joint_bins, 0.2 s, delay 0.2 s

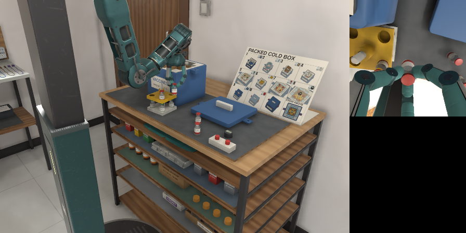R joints -7 6 117 41 -108 121, 396 103 1023, 0 -1 -100, -11 -99 1, 15, tips 0 -15 152, 13 8 152, -14 8 152. Torso joints 839. Base. Camera -265 -881 1438, 50 75 -44, 83 -56 0

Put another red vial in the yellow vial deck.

118 141 120 130 123 132 0 128 128 128 128 128 128 128 128 128 128 128 128 128
